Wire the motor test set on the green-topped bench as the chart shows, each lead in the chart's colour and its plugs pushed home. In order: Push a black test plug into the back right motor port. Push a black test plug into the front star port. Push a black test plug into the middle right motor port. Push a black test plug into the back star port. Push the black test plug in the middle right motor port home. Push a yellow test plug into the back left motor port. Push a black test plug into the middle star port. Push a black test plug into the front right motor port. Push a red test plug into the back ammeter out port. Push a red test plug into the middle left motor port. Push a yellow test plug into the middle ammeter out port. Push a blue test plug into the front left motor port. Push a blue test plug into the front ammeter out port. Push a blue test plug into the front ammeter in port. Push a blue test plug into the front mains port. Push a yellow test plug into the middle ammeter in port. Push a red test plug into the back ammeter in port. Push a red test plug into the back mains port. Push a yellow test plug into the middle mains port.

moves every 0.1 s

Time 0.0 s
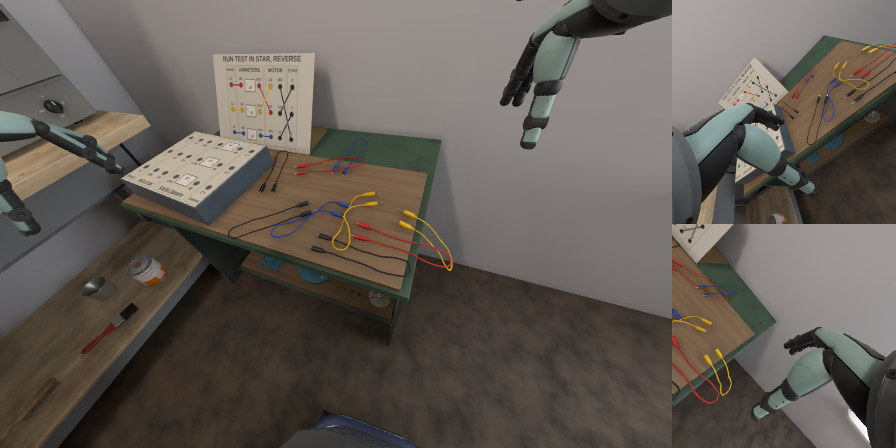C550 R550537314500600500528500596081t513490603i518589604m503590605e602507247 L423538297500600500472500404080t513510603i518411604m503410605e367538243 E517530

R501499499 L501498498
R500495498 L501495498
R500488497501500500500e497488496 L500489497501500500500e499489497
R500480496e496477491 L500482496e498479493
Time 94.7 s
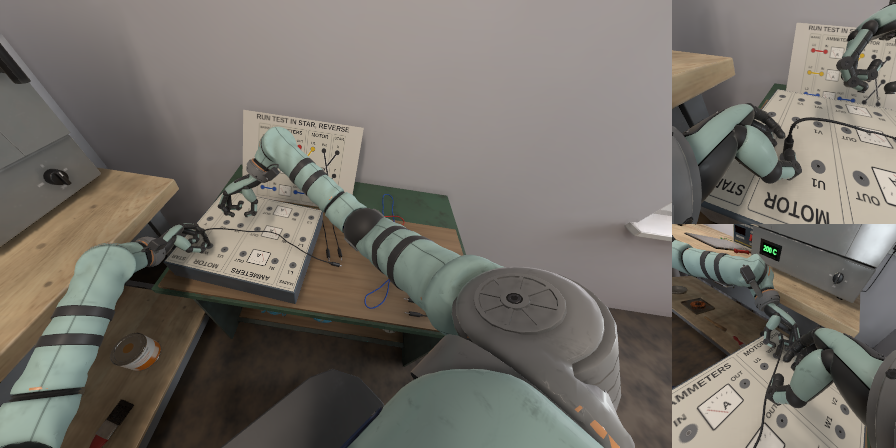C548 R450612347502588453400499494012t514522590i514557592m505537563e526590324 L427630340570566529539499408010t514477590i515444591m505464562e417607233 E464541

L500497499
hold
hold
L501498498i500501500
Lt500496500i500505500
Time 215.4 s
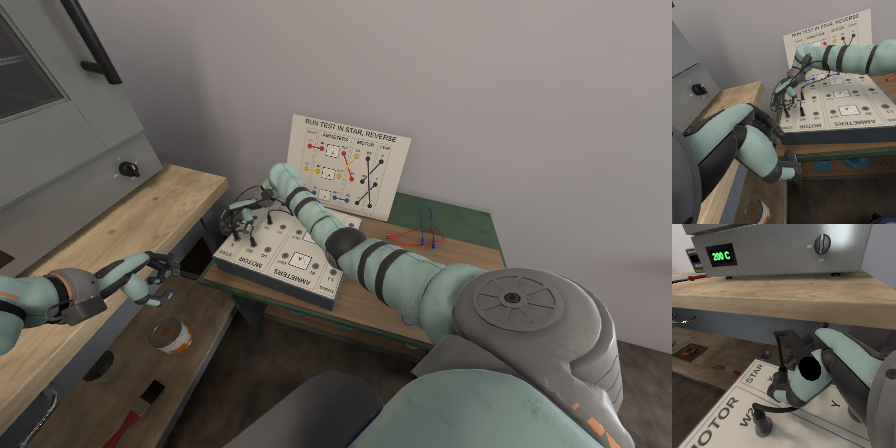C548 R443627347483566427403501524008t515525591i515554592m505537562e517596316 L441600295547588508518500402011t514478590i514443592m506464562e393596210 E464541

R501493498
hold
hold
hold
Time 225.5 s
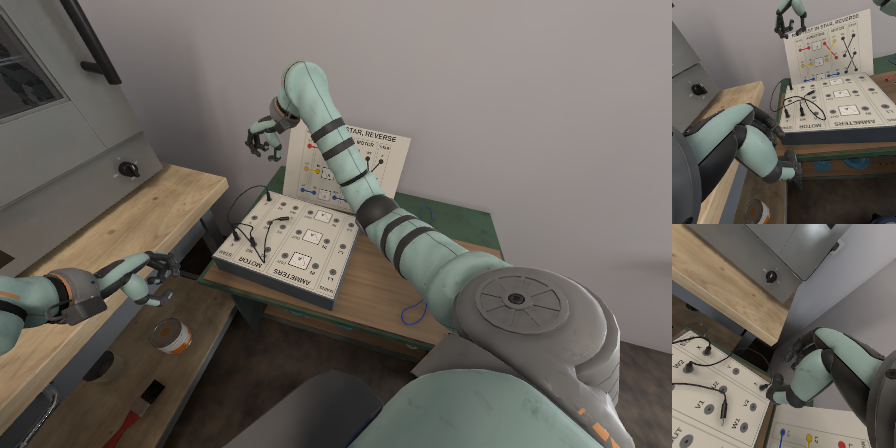C548 R465583371497600492408500540012t514522591i514556591m506537562e532585330 L441600295547588508518500402011t514478590i514443592m506464562e393596210 E464541

R501498499500500500500
hold
hold
R501504498504504498500
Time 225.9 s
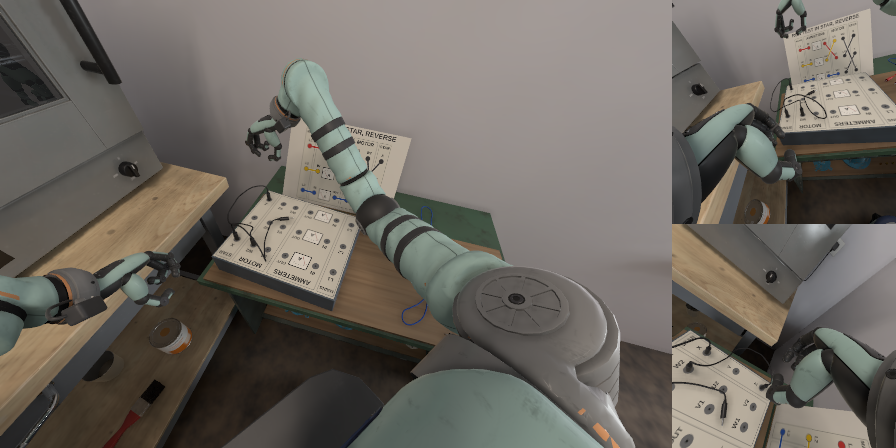C548 R466582371497600492408500540012t514522591i514556591m506537562e532585330 L441600295547588508518500402011t514478590i514443592m506464562e393596210 E464541

R502510497508509496500
R503516497511514493500
R503520496514517491500
R503522495515518489500
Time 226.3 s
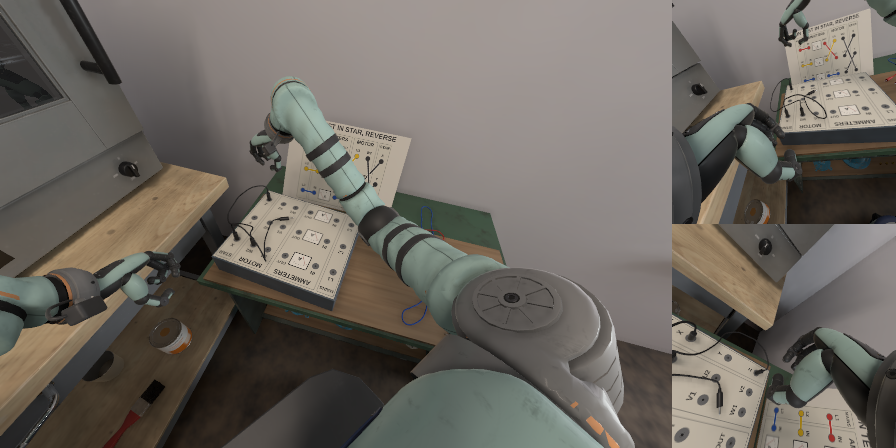C548 R467589371505600505417501555012t514522591i514556591m506537562e534591327 L441600295547588508518500402011t514478590i514443592m506464562e393596210 E464541

R503523495514518488500
R503524496514519487500
R503524496513519485500
R502524497512519484500
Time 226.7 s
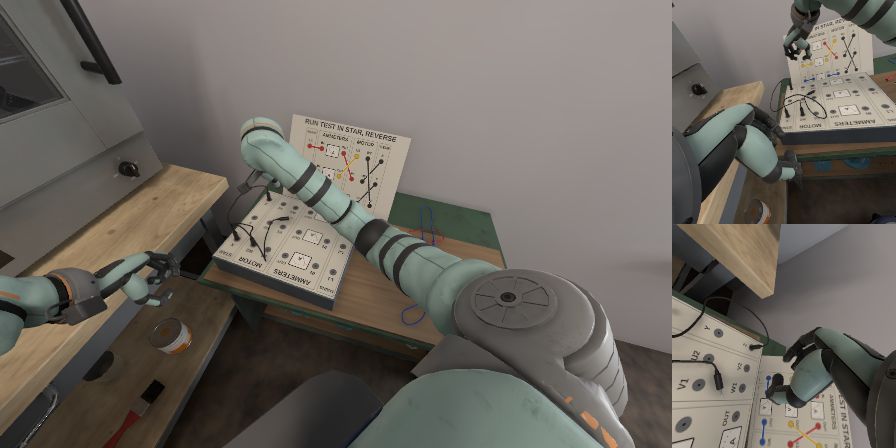C548 R469601370531592523439501579012t514522591i514556591m506537562e531596323 L441600295547588508518500402011t514478590i514443592m506464562e393596210 E464541

R502524497511519484500
R502524497509519484500
R502524498507518484500
R503522498505516485500
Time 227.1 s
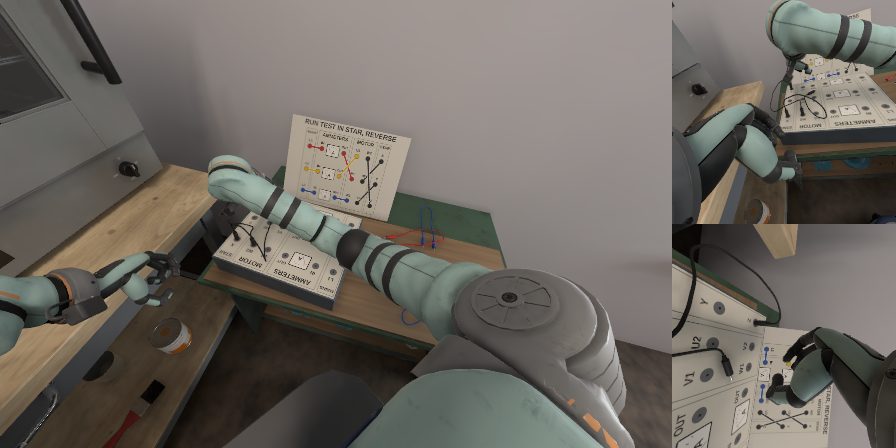C548 R470612369559578522465500594012t514522591i514556591m506537562e521598317 L441600295547588508518500402011t514478590i514443592m506464562e393596210 E464541

R503520498504513487500
R504520498503508492500
R504517498501504496500
R503509498
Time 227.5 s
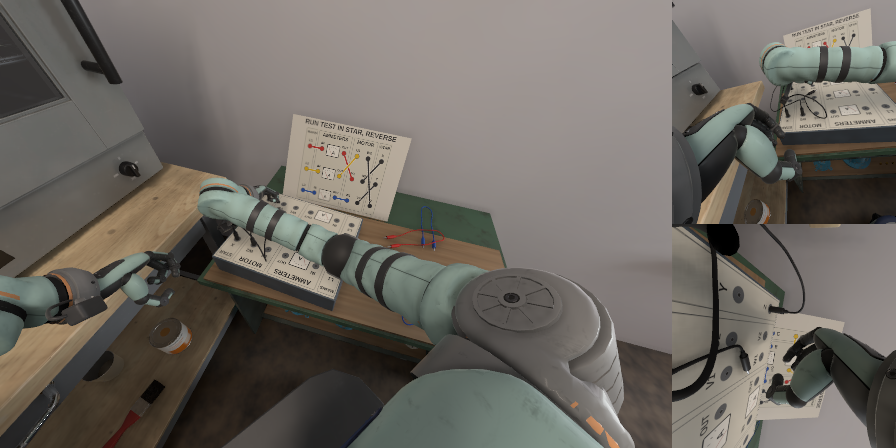C548 R472621368572568516478500598012t514522591i514556591m506537562e515598313 L441600295547588508518500402011t514478590i514443592m506464562e393596210 E464541

R502502499500500500500
hold
hold
R503508500500499501500
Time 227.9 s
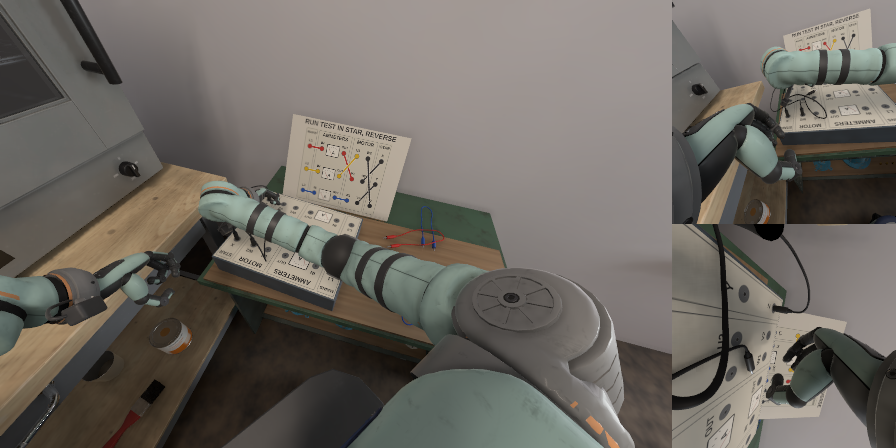C548 R472622368572568516478500598012t514522591i514556591m506537562e515598313 L441600295547588508518500402011t514478590i514443592m506464562e393596210 E464541

R506518500500499502500
R506522500499499502500
R505521500
R503518500500499501500
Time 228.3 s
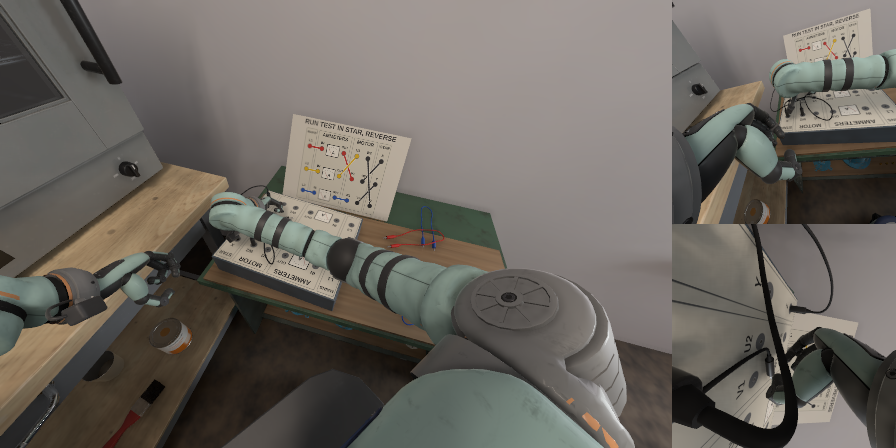C548 R474630369570569516477501597012t514522591i514556591m506537562e518601313 L441600295547588508518500402011t514478590i514443592m506464562e393596210 E464541

R502513500
R501505499
hold
Rt501500500
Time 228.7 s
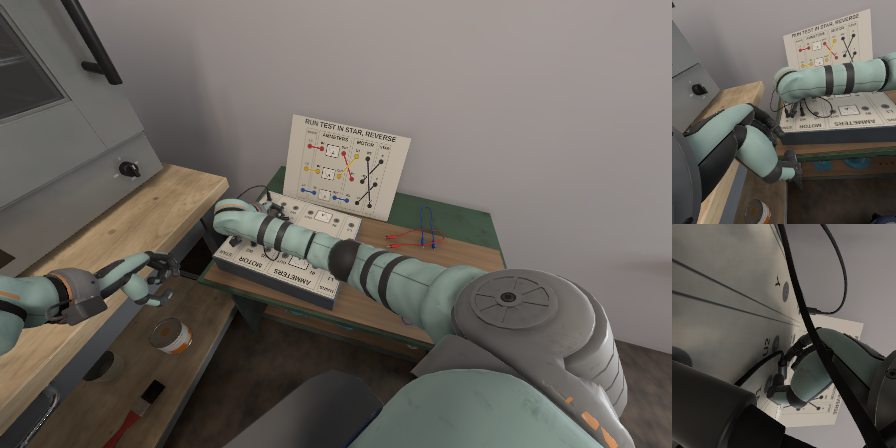C548 R474635369570569517476500597011t513523590i514557591m506537562e519601313 L441600295547588508518500402011t514478590i514443592m506464562e393596210 E464541

hold
Rt501502500i500497500
Rt501505500i500495500
hold
Ri501495500
Ri501494500
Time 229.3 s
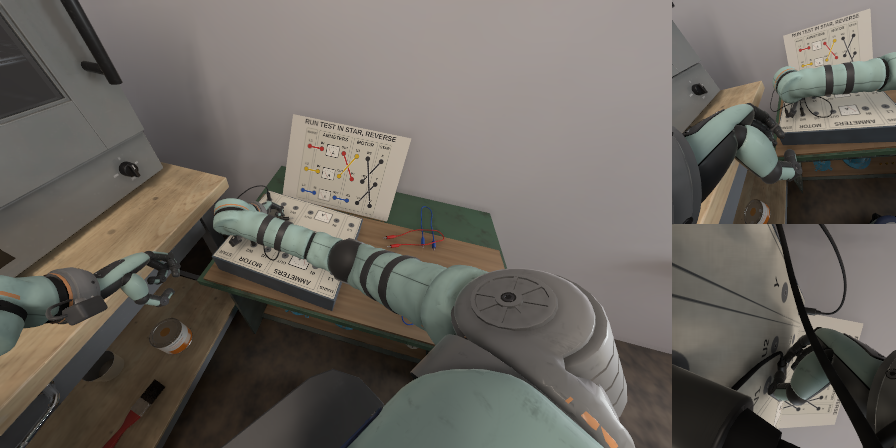C548 R474635369570570517476500597007t514526590i514556592m506537562e519601313 L441600295547588508518500402011t514478590i514443592m506464562e393596210 E464541

R502501499
Rt500496500i501494499
Ri501494499
Ri501494499
